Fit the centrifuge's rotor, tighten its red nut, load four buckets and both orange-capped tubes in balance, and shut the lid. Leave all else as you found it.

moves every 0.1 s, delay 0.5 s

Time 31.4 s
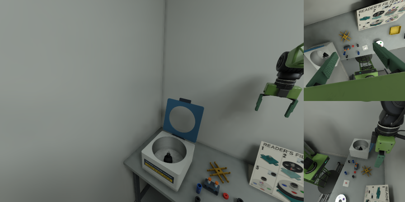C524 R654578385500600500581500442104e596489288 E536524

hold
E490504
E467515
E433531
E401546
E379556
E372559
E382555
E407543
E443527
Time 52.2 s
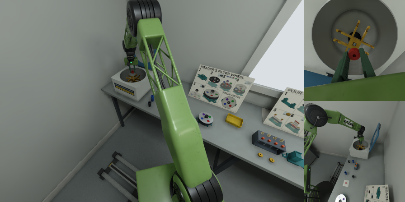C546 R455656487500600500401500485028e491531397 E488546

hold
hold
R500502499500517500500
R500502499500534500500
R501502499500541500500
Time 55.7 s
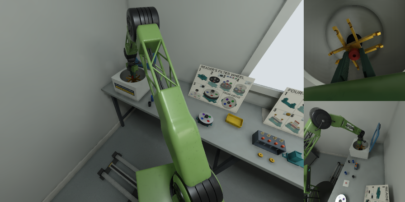C546 R455669487500600500570500428028e490537401 E488546

R501501500500542500500
R501500500500542500500
R501499500500542500500
R501499499500541500500
R501498499500536500500
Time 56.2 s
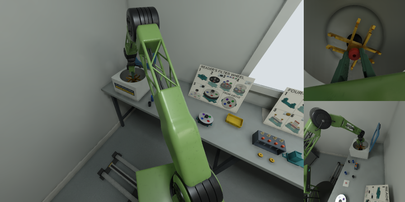C546 R455669487500600500501500400028e490537401 E488546

R501498499500521500500
R501498500500508500500
hold
hold
R501498499500500500512
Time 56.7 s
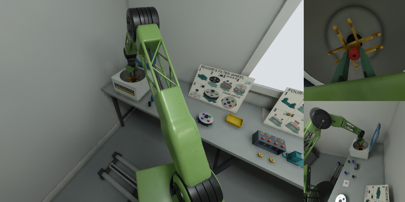C546 R455669487500600500431500428028e490537400 E488546

hold
hold
hold
R500500501500495500500
R500500500500480500500
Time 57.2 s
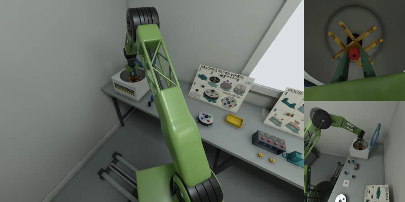C546 R455669487500600500418500442028e490537400 E488546

R500500500500466500500
R499500500499460500500
R500500500500459500500
R500500500500459500500
R500499500500459500500
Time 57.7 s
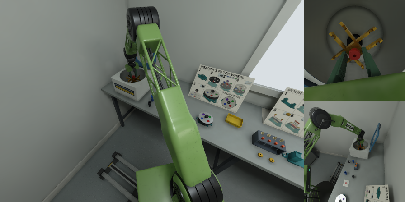C546 R455668487500600500420500440040e490536400 E488546

R500501500500459500500
R500501500500459500500
R500500500500459500500
R500500500500459500500
R500500500500459500500
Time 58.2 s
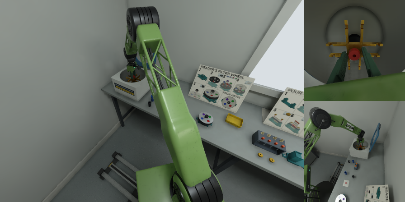C546 R455668487500600500478500402040e490536400 E488546

R500500500500459500500
R500500500500459500500
R500500500500459500500
R500500500500459500500
R500500500500459500500
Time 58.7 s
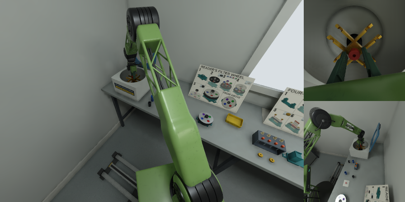C546 R455669487500600500552500415040e490536400 E488546

R500500500500459500500
R500500500500459500500
R500500500500459500500
R500500500500459500500
R500500500500459500500
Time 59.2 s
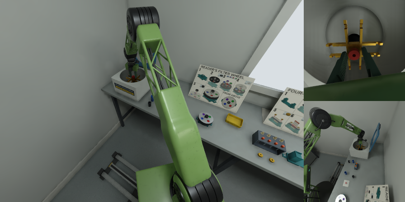C546 R455669487500600500597500475040e490536400 E488546

R500501500500459500500
R500500500500459500500
R500500500500459500500
R500500500500459500500
R500501500500459500500
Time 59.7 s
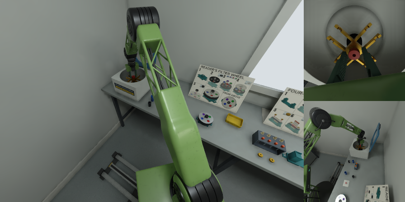C546 R455668487500600500587500550040e490536400 E488546

R500500500500460500500
R500500500500460500500
R500500500501459500500
R500500500501459500500
R500500500500459500500
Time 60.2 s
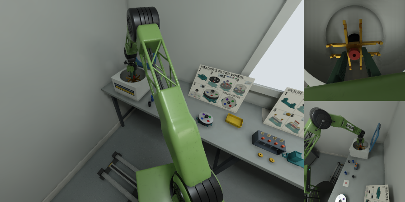C546 R455669487500600500527500596040e490537401 E488546

R500500500500459500500
R500500500500459500500
R500500499500459500500
R500501500500459500500
R500500500500459500500
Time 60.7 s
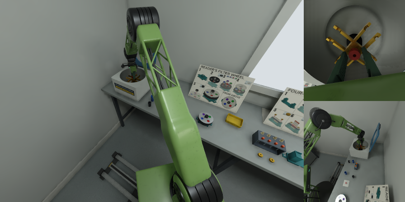C546 R455669487500600500453500588040e490537400 E488546

R500499500500459500500
R500500500500467500478
R500501500500483500500
hold
hold
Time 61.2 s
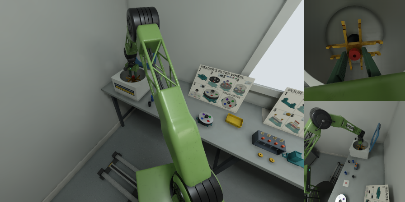C546 R455669487500600500405500531040e490537401 E488546

R501500500500508500500
R501500500500524500500
R501500500500536500500
R500500500500541500500
R500500500500542500500
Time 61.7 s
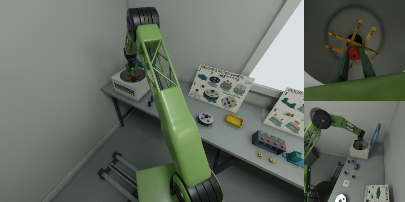C546 R455669487500600500401500485029e490537401 E488546

R501500500500542500500
R501500500500541500500
R501500500500541500500
R501500500500541500500
R501500500500541500500
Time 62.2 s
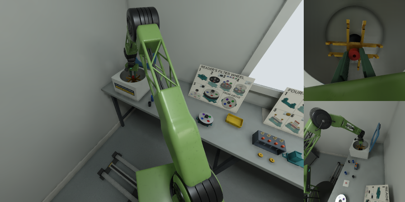C546 R455669487500600500405500531028e490537401 E488546

R501500500500541500500
R501500500500542500500
R501500500500542500500
R501500500500541500500
R501500500500541500500
